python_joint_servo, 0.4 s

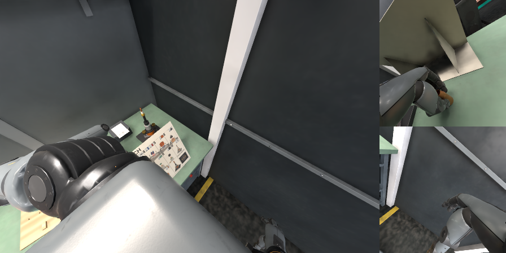R joints -48 17 -27 123 -22 -39 29, 287 -199 883, 0 1 -100, 100 0 0, 96, tips 17 -13 122, 29 106 123, 6 107 125, -18 107 121. L joints -46 51 18 80 107 -75 -122, 88 553 857, 1 -2 -100, -37 93 -2, 15, tips 17 -32 123, 25 -64 124, 6 -63 124, -13 -42 57. Torso joints 846. Base. Head 40 52. Camera 108 49 1594, 48 40 -78, 64 -77 0
right.servo_j([-0.834, 0.290, -0.478, 2.144, -0.378, -0.676, 0.515])
right.gripper.move(0.096)
right.move_thumb(0.017, -0.013, 0.122)
right.move_index(0.029, 0.106, 0.123)
right.move_middle(0.006, 0.107, 0.125)
right.move_ring(-0.018, 0.107, 0.121)
left.servo_j([-0.811, 0.886, 0.316, 1.401, 1.871, -1.301, -2.133])
left.gripper.move(0.015)
left.move_thumb(0.017, -0.032, 0.123)
left.move_index(0.025, -0.064, 0.124)
left.move_middle(0.006, -0.063, 0.124)
left.move_ring(-0.013, -0.042, 0.057)
torso.move(0.846)
base.move(0.000, 0.000, 0.000)
head.move(0.698, 0.900)

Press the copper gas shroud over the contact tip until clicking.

right.servo_j([-0.835, 0.292, -0.477, 2.144, -0.377, -0.674, 0.515])
right.move_index(0.029, 0.106, 0.124)
left.servo_j([-0.863, 0.894, 0.355, 1.462, 1.886, -1.307, -2.107])
left.gripper.move(0.000)
left.move_thumb(0.018, -0.043, 0.120)
left.move_index(0.024, -0.057, 0.123)
left.move_middle(0.006, -0.059, 0.122)
left.move_ring(-0.013, -0.041, 0.057)
